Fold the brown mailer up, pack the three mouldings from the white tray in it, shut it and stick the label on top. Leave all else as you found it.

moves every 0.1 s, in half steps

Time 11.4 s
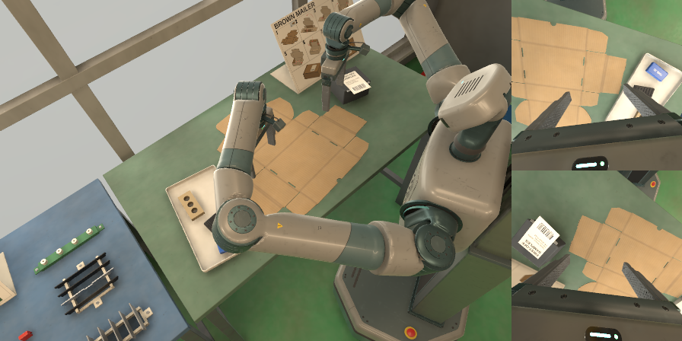C554 R545713472500600500453500412128e609661525 L481711407500600500453500412128e474657324

R501498498 L501498498
R501496498 L501496498
R501488498e496492500 L501488498e499492504
R501476498e496480500 L503476499e499480502
R501462496e496466500 L503464499e499466502
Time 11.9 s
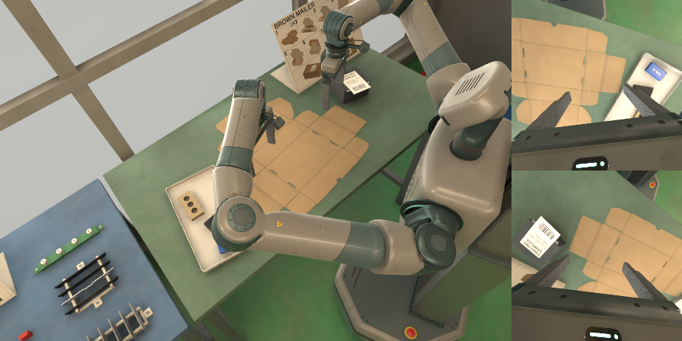C554 R544712472500600500453500412128e609660525 L481710407500600500453500412128e474656324

R503452497e498456499 L503454497e499458502
R503442497e496448499 L501442496e501450503
R501434498e496444499 L501434496e501446503
R501438498e496446499 L501436498e500446504
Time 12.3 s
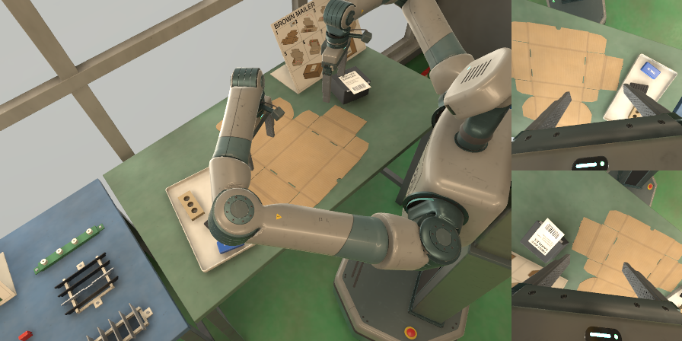C554 R545702472500600500453500412128e609651525 L481700407500600500453500412128e475647324

R501442498e496448499 L503442499e499448504
R503446499e496450500 L501446498e499450504
R501442498e496446499 L501442498e499448502
R501444498e496448499 L501444498e499450502
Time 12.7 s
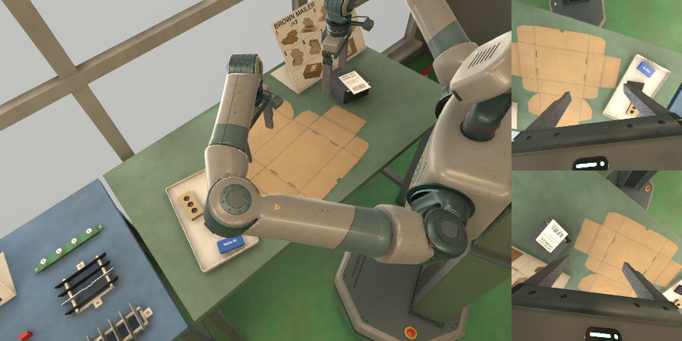C554 R545693472500600500453500412128e609642525 L481691407500600500453500412128e475638324

R501446496e496450499 L503446497e499452502
R503450497e496454500 L503450497e499454504
R503448499e496452500 L501448498e499452502
R501448498e497450501 L501448498e499452502
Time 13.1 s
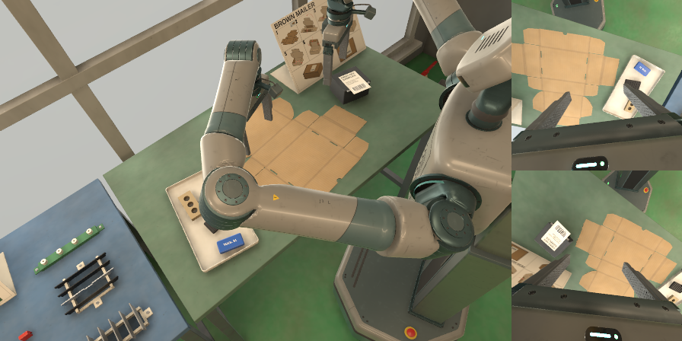C554 R545683472500600500453500412128e609633525 L481681407500600500453500412128e475629324

R501446498e496450499 L501446498e499450502
R501448496e496450500 L503448497e499452502
R501448496e496450500 L501448496e499452502
R501448496e496450500 L501448496e499452504
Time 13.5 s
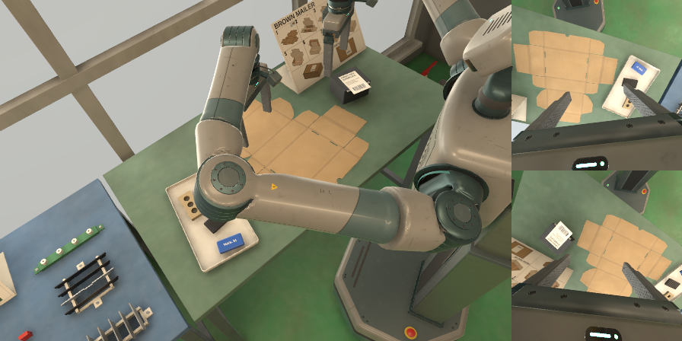C554 R545675472500600500453500412128e609624525 L481673407500600500453500412128e475620324

R501446498e496450500 L501446498e499450504
R501444498e496448500 L501446498e499450504
R503444499e497448501 L503444499e499448504
R503442499e498446499 L503442499e499448504
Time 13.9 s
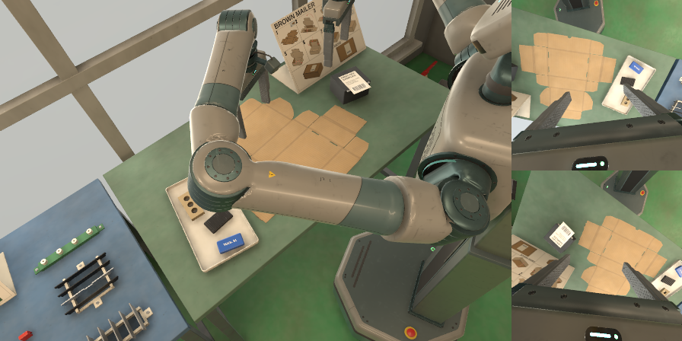C554 R544666472500600500453500412128e609615525 L481664407500600500453500412128e475611324

R503444497e498448499 L503444497e499448502
R501450496e496450500 L501450496e499452502
R501462496e496458500 L501462496e497460501
R501476498e495472502 L501476498e497474503
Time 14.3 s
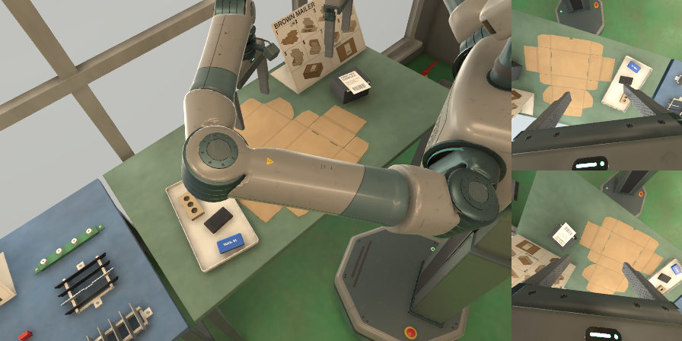C554 R545658472500600500453500412128e609606525 L481656407500600500453500412128e475603324

R501488498
hold
hold
hold
hold
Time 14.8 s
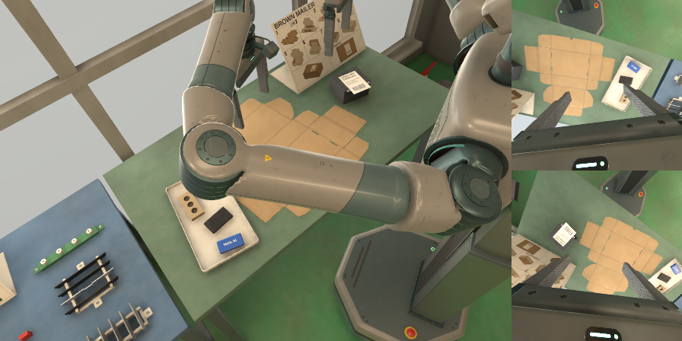C554 R544657472500600500453500412128e609605525 L481655408500600500453500412128e474601324

B499501498
B495507489
B489518475
B482529460
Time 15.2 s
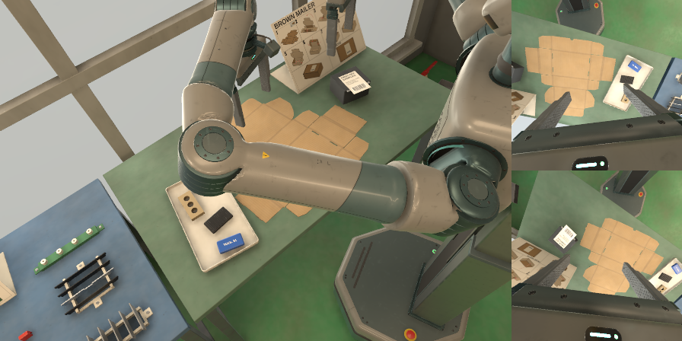C554 R548658472500600499450500413128e615605522 L482656410500600499450500413128e473601325

B476538447
B471546437
B469552428
B467556423
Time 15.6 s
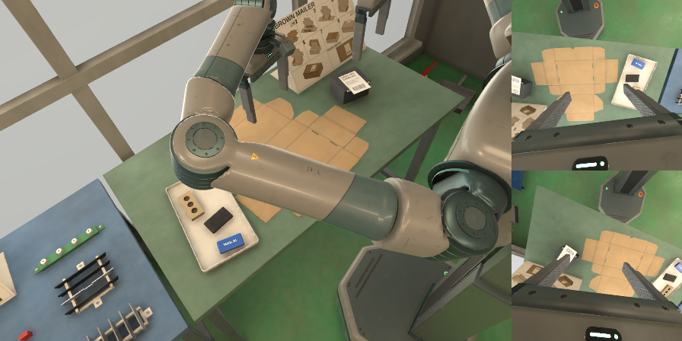C554 R569657460500600500436500423128e642604499 L493655410500600500436500423128e469601329

B467556422
B468555424
L499498497 B470551429
B473545437
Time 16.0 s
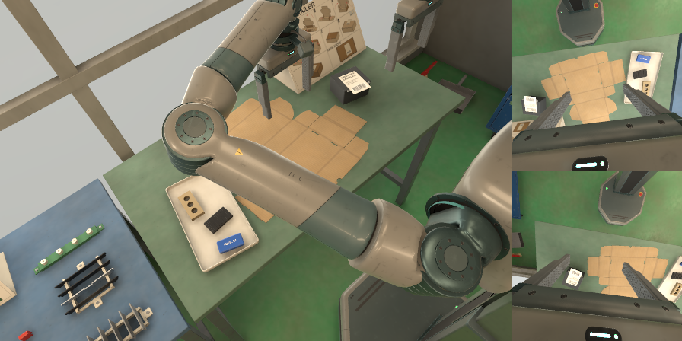C554 R590657443500600500421500439128e670605465 L506655410500600500421500439128e465601336

B477537448
B483528461
B489517475
hold
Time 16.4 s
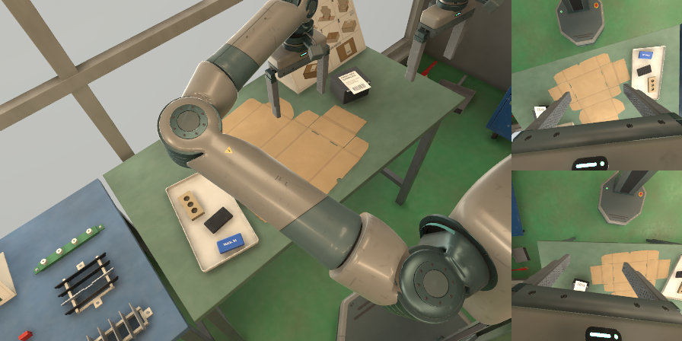C554 R600657431500600500414500449128e683605444 L512655408500600500414500448128e464601340

hold
hold
hold
hold
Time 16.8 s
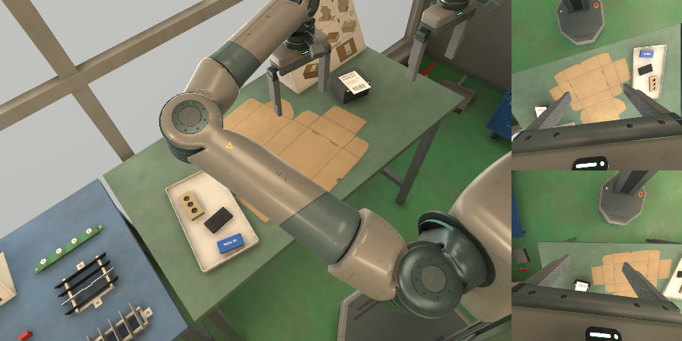C554 R601658433500600500414500449128e683605444 L513655410500600500414500449128e464601341

hold
hold
hold
hold
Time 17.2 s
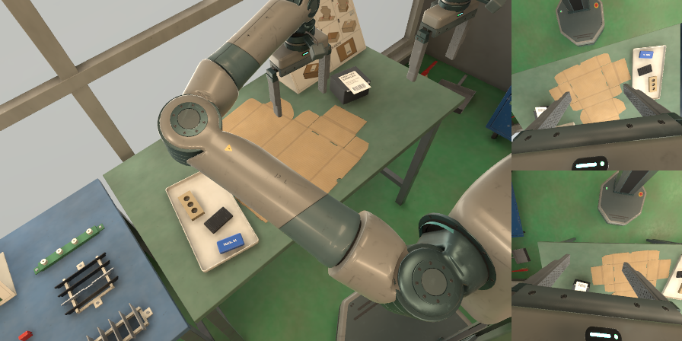C554 R600657432500600500414500449128e683605444 L512655409500600500414500449128e464601340

hold
hold
hold
R482516459470526510491 L498518489499498502491
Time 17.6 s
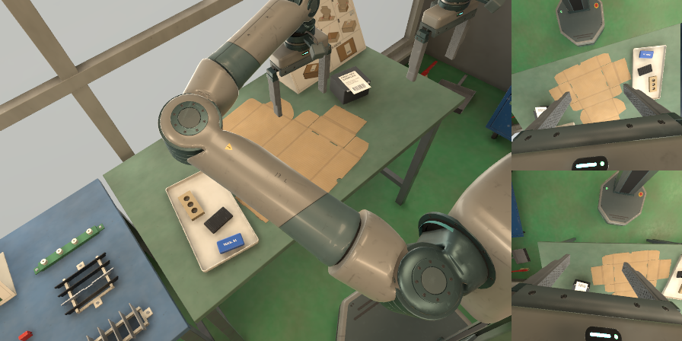C554 R600657432500600500414500449128e683605444 L513655409500600500414500449128e464601340

R460530425440550518482 L494538483499496502482
R440530404417574522500 L491556479497496503500
R430514409411580520491e534570507 L491558479497494503491
R420492424409584514500e535564503 L491558477
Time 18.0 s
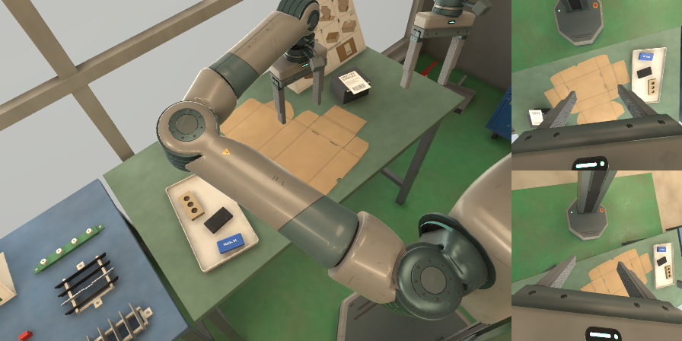C554 R592662419484592465404477486101e687614445 L511663407498600498415498447101e462604340

R413474441408586512491e532560499 L491556473499494504491
R408458465407588507500e529558498 L491558473
R404450489409588504492e527554497 L491556473499494504492
R403446519408586499500e522550498 L490558475497496503500
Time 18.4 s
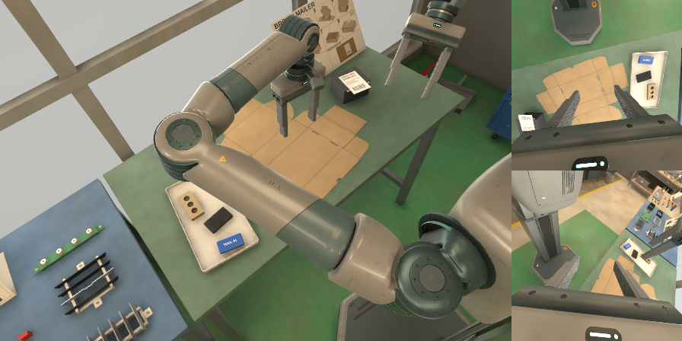C554 R577657412454564438413481545084e692623445 L510673403497600498417496444084e459609338

R403446542408584495491e518542498 L490558475497494503491
R407450565405584491500 L490558475497496503500
R412456584405582490491 L490558475497494503491
R418468603404582489500 L490556475
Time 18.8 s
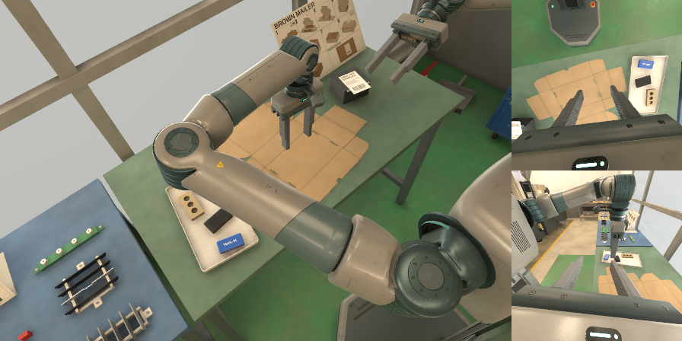C554 R563649419429536439440515579066e695629445 L508682399495600496419493442066e457614337

R425480619404580487491 L490556475499496504491
R435496631402578486500 L490558475499496504500
R444510641401578486491e495514502 L490558475499494504491
R454530647401576484500e490510505 L490558475497494503500e493528497
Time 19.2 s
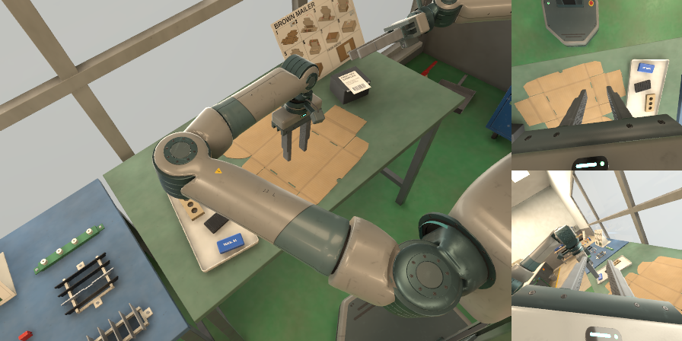C554 R550647442407513467485569571048e696634445 L507693395493600494421491440048e455619336

R462546650401576484491e485504507 L492556476497494501491e493524495
R473566648401576484500 L492556476497496501500e493528495
R484582644401576484491 L490558475499496504491
R496600633401576484500 L490558477499496504500
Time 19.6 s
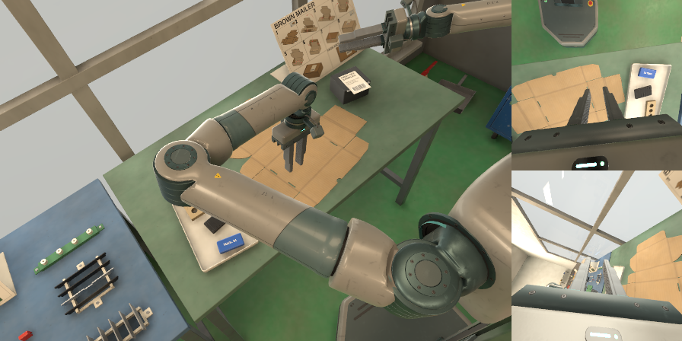C554 R544656467401514502514597520030e693634446 L505703391492599492423489438030e454624335

R506614620401576484491 L490558477499494504491
R516630604402578482500 L492558476497494503500
R525642587403580480491 L492558476497494503491
R535652565405582479500 L492558476497496503500
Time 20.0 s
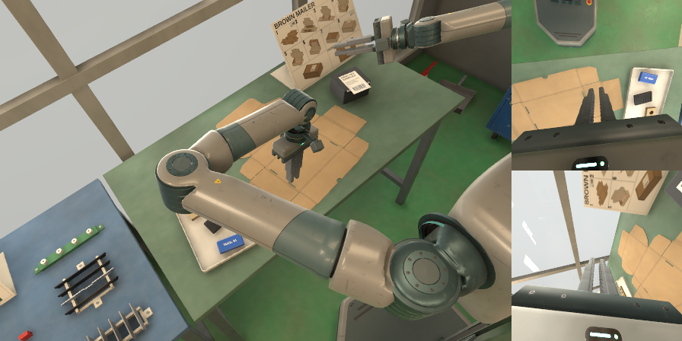C554 R546677487411533531518589457012e687634448 L503713388490599490425486435012e453630334

R543658540408584478495 L491558477499496504495
R550660510411586475500 L491558477499496504500
R556660483414586472495e421508521 L491558477499494504495e499528497
R561652453419588465500e413504520 L491558477499494504500
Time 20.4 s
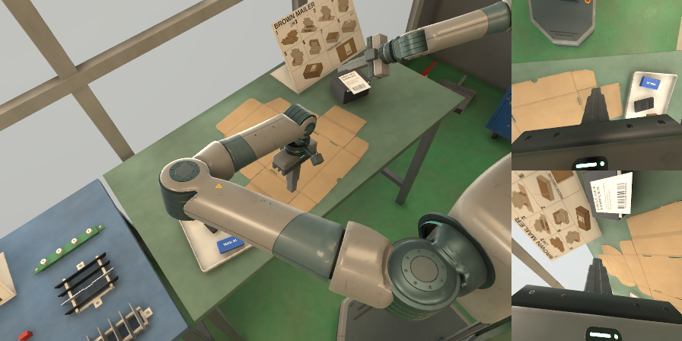C554 R552700492432560543498557418000e678636451 L502722385488599489427484434000e452636334

R566644427423588460500e403506519 L491558477499494504500
R568628402431586457500e397508516 L493558478497494503500
R568614385441582454500e392514514 L491558479497494503500
R563596379452574452500e389516509 L493558480497494503500
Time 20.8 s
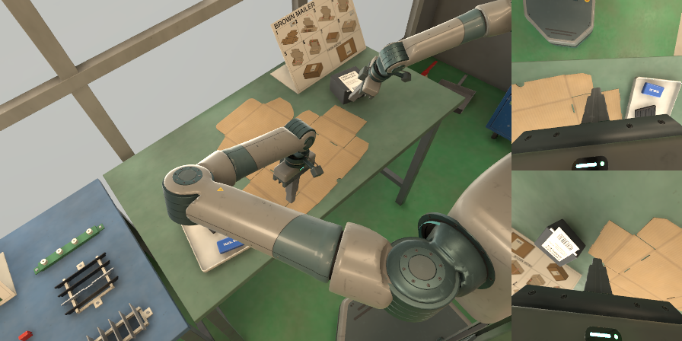C554 R563725480469588535461522410000e663637454 L501733381487598487430481431000e452641334

R559590379461564451500e389526505 L493560480499496504500
R550588391472552455500 L494560481
R540586406481540461500 L495556485
R526562437489526472500 L498540489
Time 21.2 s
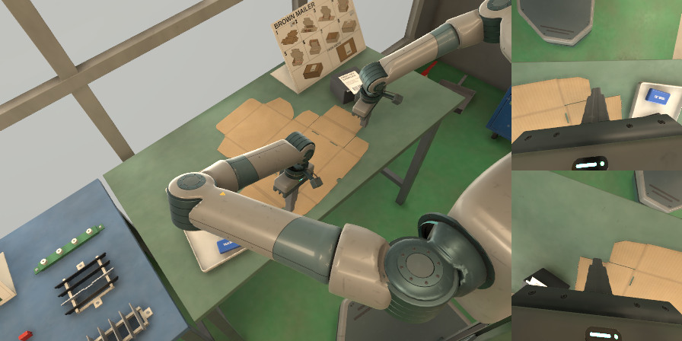C554 R573743459507598518434519427000e646642454 L499744378486598485432479430000e452647333

hold
hold
hold
hold
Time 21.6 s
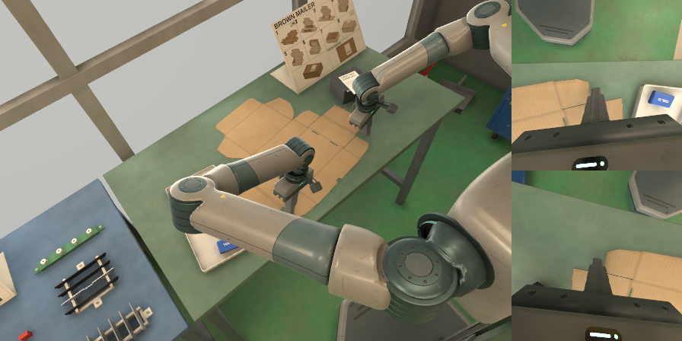C554 R575747455515598515431521430000e642645454 L499747377485598485432479430000e452649333

hold
hold
R501498498
L501496498
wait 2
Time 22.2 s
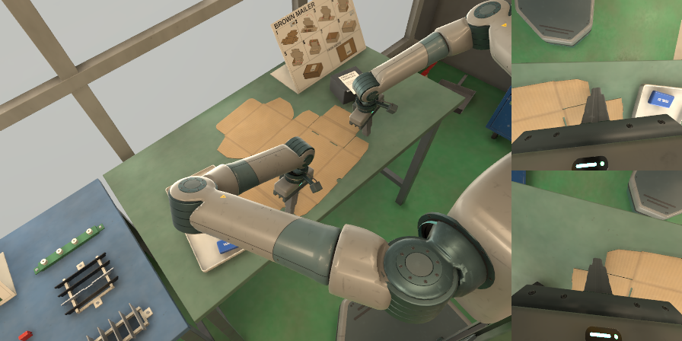C554 R575747455515598515432521430000e642645454 L499747377485598485432479430000e452649333

hold
R501510496 L501512498
R501522496 L499524497
R501530496 L499530497
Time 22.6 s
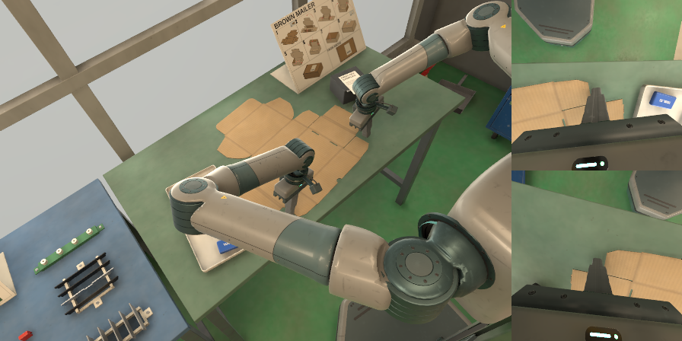C554 R575749455515598515432521430000e641646454 L499749377486598485432479430000e452650333

R501528498 L499526497
L501516498
hold
R501504498
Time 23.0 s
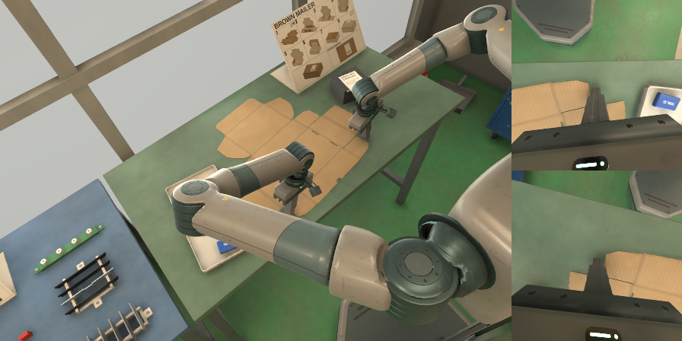C554 R575751455515598515431521430000e641648454 L498751377485598486432479430000e453652333

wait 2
R496502494 L507502503
R492500488 L512500509
R489500485 L515500512
R487498484 L515500512
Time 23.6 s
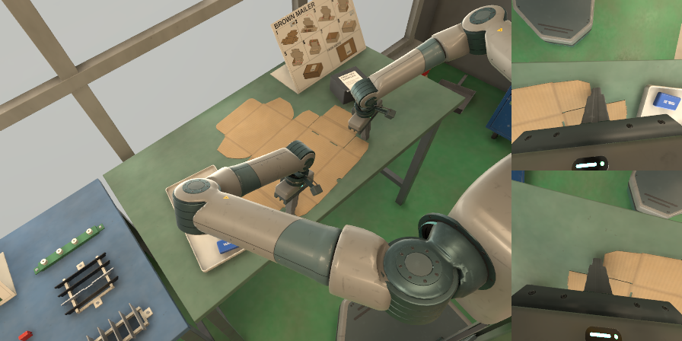C554 R574751454515598516432522430000e640649453 L499751378485598485432479430000e453652334

R492494488500500500500 L510496508500500500500
R495488492503500499500 L507488505499500502500
R495476492507500492500 L509478505493500508500
R493464491514500486500e446472495 L509464505486500514500
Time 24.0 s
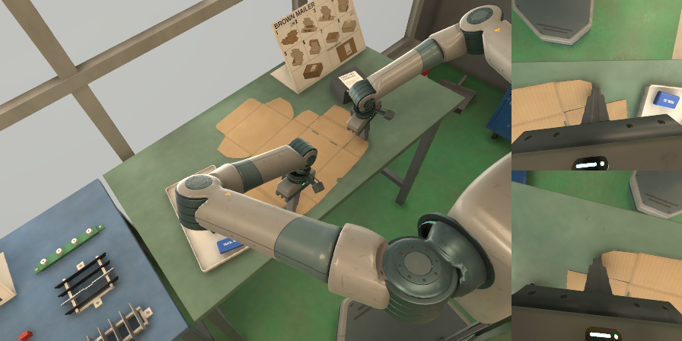C554 R573750453517597517432524431000e638648453 L500750379483597483432476431000e455652337

R492456488520500482500 L512456509480500518500e541470573
R488454487523500479500 L515452512479500522500e548468581
R483452483520500480500 L518452515481500521500
R479454477515500484500 L523454519485500516500
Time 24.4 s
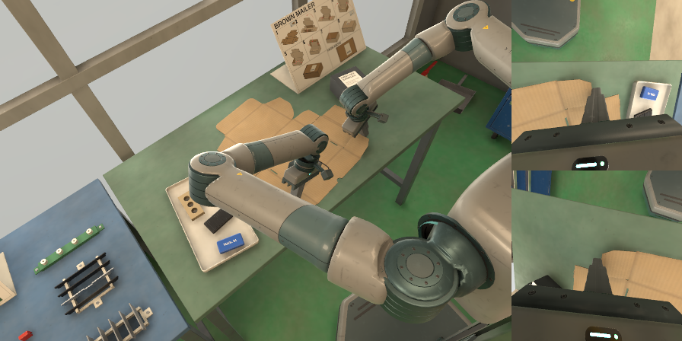C554 R572743452529591530436542435000e626642451 L501743380472591470436459435000e462647349

R474456473501498498500 L525456524499500502500
R478466474487498512500 L524464522513502488500
R506488502472500528500 L497488497530502473500
R532518529462500539500 L470518467540500462500
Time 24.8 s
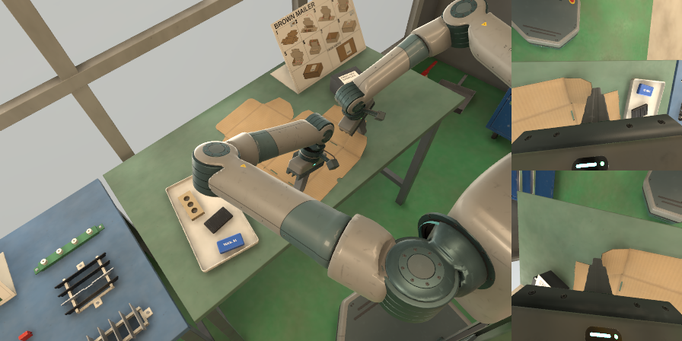C554 R569737449527593527436538434000e626639452 L504737383474593473435463434000e462644349

R541558537450500547500 L461560457550500453500
R527582523444500556500 L475582469555500446500
R504570500447500555500 L500570494555500446500e440556314
R488538487454502549500 L516536515548500452500e464538358
